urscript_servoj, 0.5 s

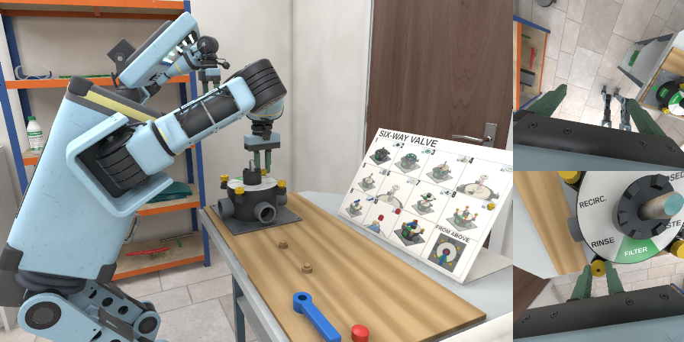R joints 147 17 -116 93 117 -73 162, 509 -60 131, 0 1 -100, -99 11 0, 24. L joints 154 48 -93 85 -67 115 -138, 489 317 346, 0 0 -100, 0 -100 0, 110. Torso joints 389. Base. Camera -23 -1013 442, 45 85 -28, 88 -48 -3
servoj([2.5570, 0.2931, -2.0229, 1.6164, 2.0487, -1.2770, 2.8301]) # right
rq_move(200) # right
servoj([2.6912, 0.8368, -1.6229, 1.4860, -1.1636, 2.0085, -2.4098]) # left
rq_move(0) # left
set_torso([0.389])
set_base([0.000, 0.000, 0.0000])

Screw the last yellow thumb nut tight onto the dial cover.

servoj([2.5493, 0.2973, -2.0120, 1.6170, 2.0398, -1.2846, 2.7742]) # right
rq_move(174) # right
set_base([0.000, 0.000, 0.0001])
